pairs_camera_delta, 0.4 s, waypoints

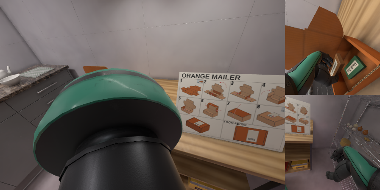R 474 375 2, -1 54 84, 78 -52 34, 45, tips 15 17 124, 21 77 126, 4 77 125, -12 77 122, -27 80 109. L -295 12 710, -37 54 76, -39 65 -65, 38, tips 15 -21 124, 21 -76 125, 3 -73 126, -12 -68 122, -27 -71 110. Base. Head 76 36. Camera 1298, -13 -78 -61

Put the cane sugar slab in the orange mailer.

R: position x=+0 y=+1 z=+0 rotation rx=-0.1 ry=+0.1 rz=-0.1 grip=+1 thumb thumb_x=+0 thumb_y=+0 thumb_z=+0 middle middle_x=+0 middle_y=+0 middle_z=+0 little little_x=+0 little_y=+0 little_z=+0 | L: position x=+4 y=+11 z=+8 rotation rx=+0.3 ry=-0.3 rz=+0.2 grip=-14 thumb thumb_x=+1 thumb_y=-18 thumb_z=-4 index index_x=+0 index_y=+11 index_z=-2 middle middle_x=+0 middle_y=+8 middle_z=-2 little little_x=+0 little_y=-1 little_z=-1 | base forward=+0 left=+0 turn_left=-0.1
